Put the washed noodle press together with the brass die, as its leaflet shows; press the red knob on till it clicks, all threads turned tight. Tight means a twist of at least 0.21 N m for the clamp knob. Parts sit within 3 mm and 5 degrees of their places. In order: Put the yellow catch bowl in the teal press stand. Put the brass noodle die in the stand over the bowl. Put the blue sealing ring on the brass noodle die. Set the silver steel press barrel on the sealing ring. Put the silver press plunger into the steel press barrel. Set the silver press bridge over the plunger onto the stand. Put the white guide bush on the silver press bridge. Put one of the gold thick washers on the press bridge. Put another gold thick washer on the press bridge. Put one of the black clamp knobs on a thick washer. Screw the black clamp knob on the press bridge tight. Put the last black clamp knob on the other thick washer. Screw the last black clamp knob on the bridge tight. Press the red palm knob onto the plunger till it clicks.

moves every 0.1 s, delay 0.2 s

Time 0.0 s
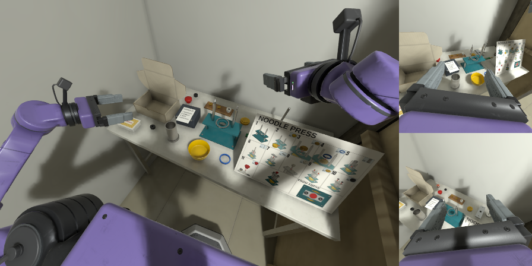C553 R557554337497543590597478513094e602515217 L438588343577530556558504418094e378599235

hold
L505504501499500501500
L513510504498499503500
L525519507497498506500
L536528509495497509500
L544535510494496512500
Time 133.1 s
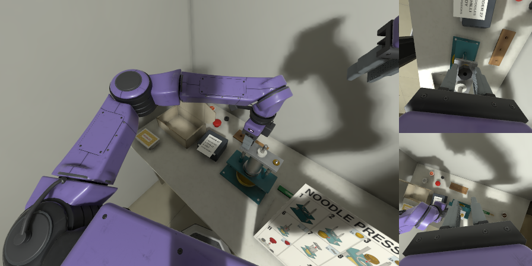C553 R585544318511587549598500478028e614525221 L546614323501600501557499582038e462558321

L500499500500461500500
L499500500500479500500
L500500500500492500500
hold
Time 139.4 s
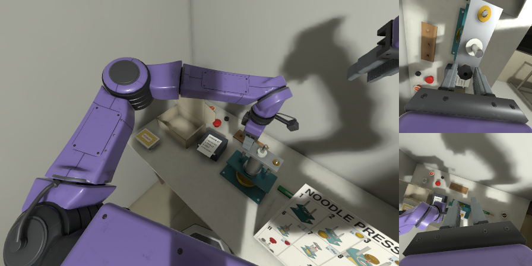C553 R585544318511587549598500478028e614525221 L546615323500600500441500419038e463550318

L500500500500431500500
L500500500500431500500
L500500500500430500500
L500500500500430500500
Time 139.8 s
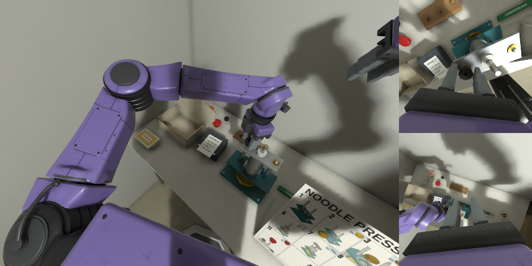C553 R585544318511587549598500478028e614525221 L546615323500600500531500405038e463552319

L500500500500430500500e498509503
L500500500500431500500
L500500500500431500500
L500500500500431500500
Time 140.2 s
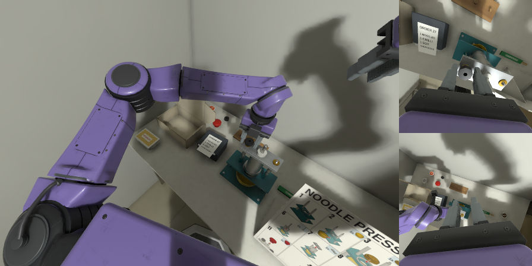C553 R585544318511587549598500478028e614525221 L546615323500600500587500450038e462554319

L499500500500431500500
L500500500500431500500
L500500500500430500500
L500500500500430500500
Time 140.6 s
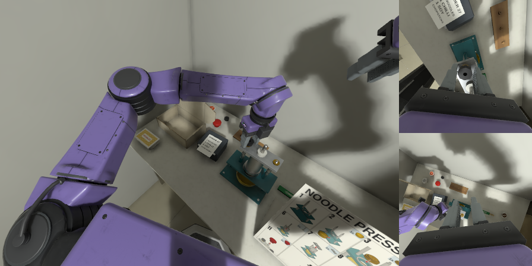C553 R585544318511587549598500478028e614525221 L546615323501600500592499540038e462556320

L500500500500436500500
L499500500500445500500
L500500499500461500500
L500499500500478500500
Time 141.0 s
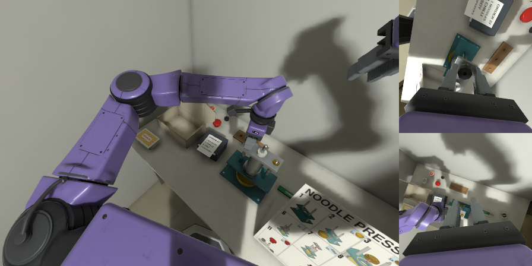C553 R585544318511587549598500478028e614525221 L546615323500600501541499591038e462559321

hold
L500500500
L500500500500501500462
hold
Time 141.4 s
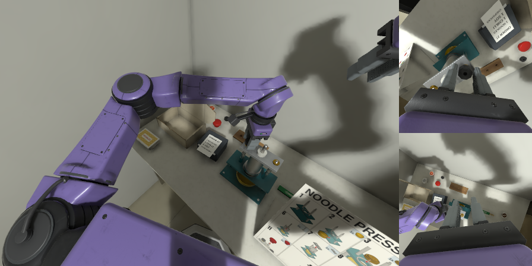C553 R585544318511587549598500478028e614525221 L546614323500600501497499600038e462560321

hold
L500500501500500500500
hold
hold
L500500500500513500500
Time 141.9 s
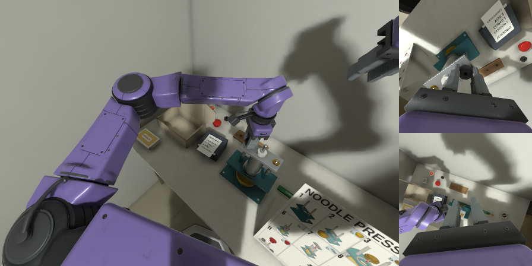C553 R585544318511586549598500478028e614525221 L546615323500600500498500600029e462560321

L500500500500528500500
L500500500500547500500
R500500500 L500500501500559500500
L500500501500566500500
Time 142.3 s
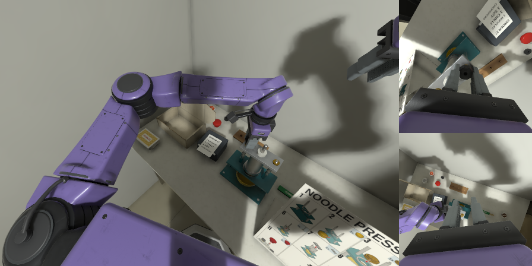C553 R585544318511586549598500478028e614525221 L546615323500600500517500598029e462560321

L500500501500569500500
L500500501500569500500
L500500501500569500500
L500500501500569500500
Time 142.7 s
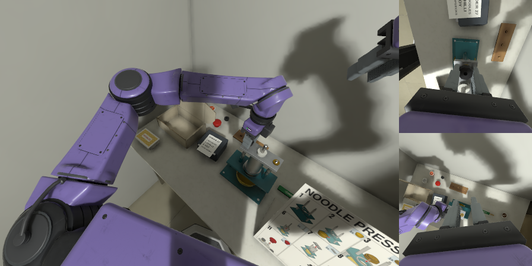C553 R585544318511586549598500478028e614525221 L546615323500600500582500558029e462557321

L500500501500569500500
L500500501500569500500
L500500501500569500500
L500500501500570500500
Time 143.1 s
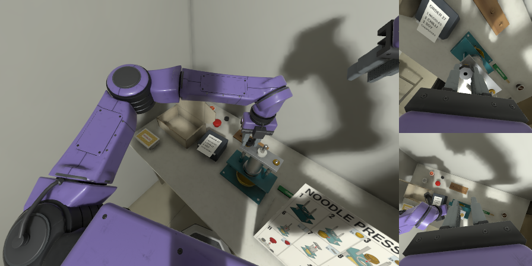C553 R585544318511586549598500478028e614525221 L546615323500600500598500478029e462555320

L500500501500570500500
L500500501500569500500
L501500501500569500500
L501500501500569500500
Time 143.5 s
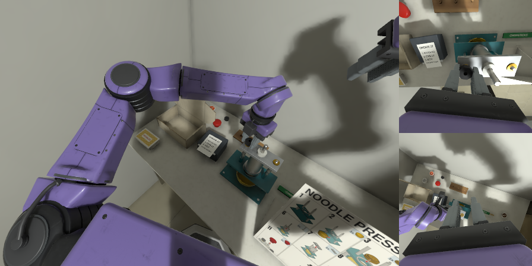C553 R585544318511586549598500478028e614525221 L546615323500600500558500419029e463553319

L501500501500569500500
L501500500500569500500
L501500500500569500500
L500500500500570500500
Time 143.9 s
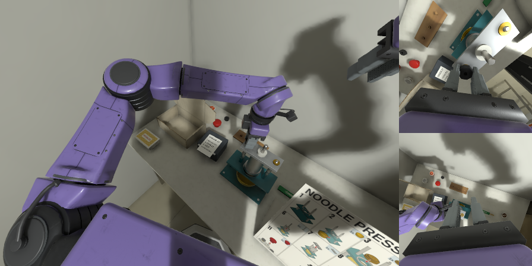C553 R585544318511586549598500478028e614525221 L546615323500600500479500402029e463551319

L500500500500570500500
L500500500500570500500
L500500500500569500500
L500500500500569500500
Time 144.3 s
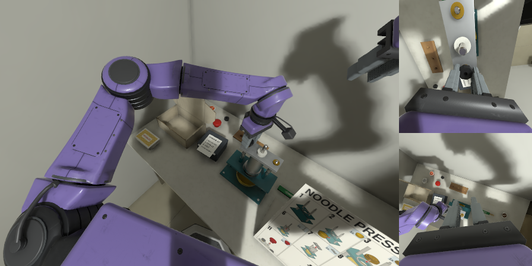C553 R585544318511587549598500478028e614525221 L546615323500600500409500459029e463550318

L500500500500568500500
L500500500500560500500
L500500500500548500500
L500500500500530500500
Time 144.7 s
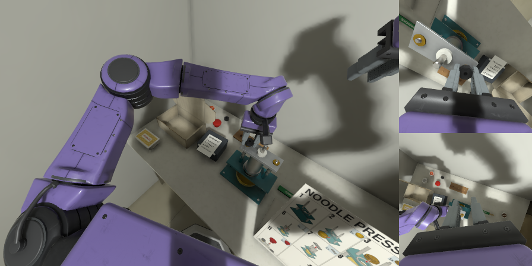C553 R585544318511587549598500478028e614525221 L546615323500600500408500539029e463548317

hold
hold
hold
hold
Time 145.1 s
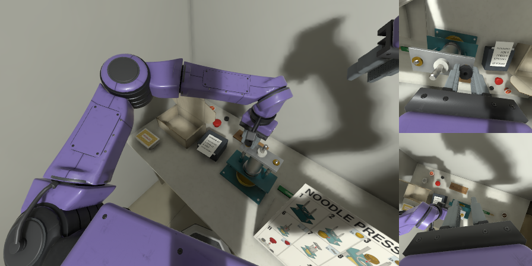C553 R585544318511587549598500478028e614525221 L546615323500600500427500568029e463548317

L500500500500500500510
L500500500500500500509
hold
hold
L500500500500493500500
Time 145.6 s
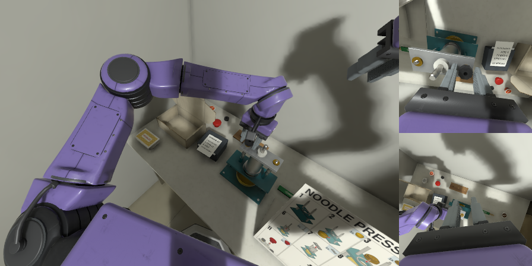C553 R585544318511587549598500478028e614525221 L546615323500600500427500568038e463548317

L499500500500480500500
L499500500500462500500
L500500500500447500500
L500500500500437500500
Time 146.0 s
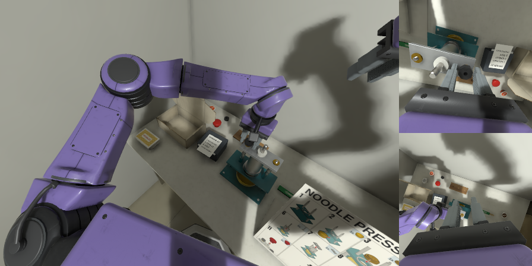C553 R585544318511587549598500478028e614525221 L546615323500600500418500558038e463548317

L500500500500432500500
L500500500500431500500
L500500500500431499500
L500500499500431499500
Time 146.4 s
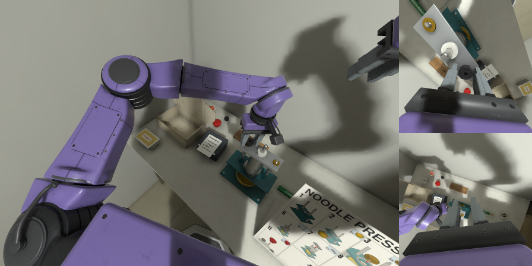C553 R585544318511587549598500478028e614525221 L546615323500600500400500498038e463549318

L500500499500430500500
L500500500500430500500
L500500500500430500500
L500500500500431500500
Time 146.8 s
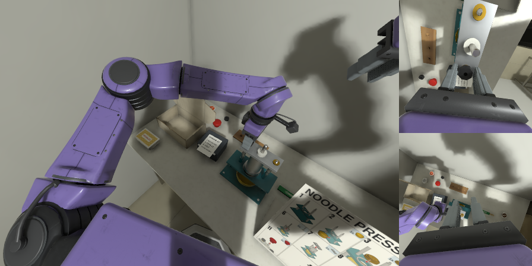C553 R585544318511587549598500478028e614525221 L546615323500600500443500418038e463550318

L500500500500431500500
L500500500500431500500
L500500500500430500500
L500500500500430500500
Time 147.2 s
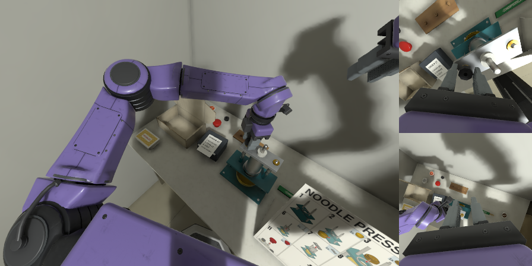C553 R585544318511587549598500478028e614525221 L546615323500600500512500401038e463551319

L500500500500431500500
L500500500500431500500e498509503
L499500500500431500500
L499500500500430500500
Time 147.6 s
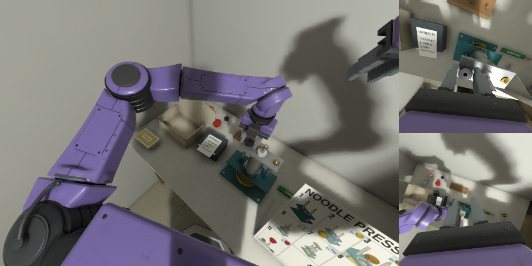C553 R585544318511587549598500478028e614525221 L546615323500600500587500451038e463553319

L500499500500430500500
L500500500500430500500
L500499500500431500500
L500500500500431500500
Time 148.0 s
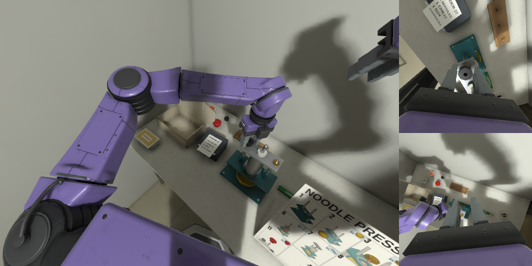C553 R585544318511587549598500478028e614525220 L546615323501600500595499533038e462556320

L500500500500431500500
L500500500500436500500
L500500500500445500500
L500500499499461500500
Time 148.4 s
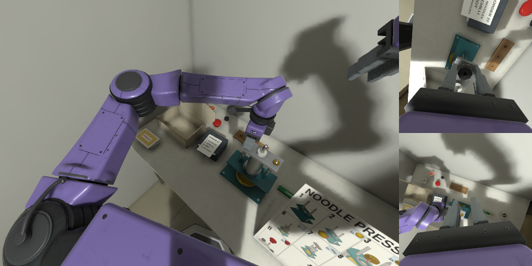C553 R585544318511587549598500478028e614525221 L546615323501600501540499592038e462558321

L500500500500478500500
hold
hold
L500500499500501500462
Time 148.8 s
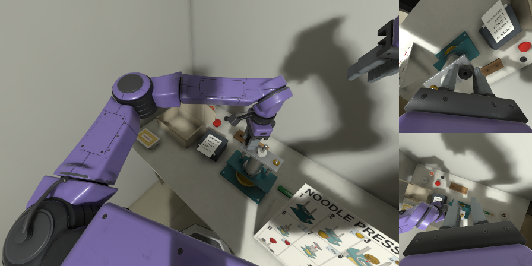C553 R585544318511587549598500478028e614525221 L546615323500600500496500600038e462560321

hold
hold
hold
hold
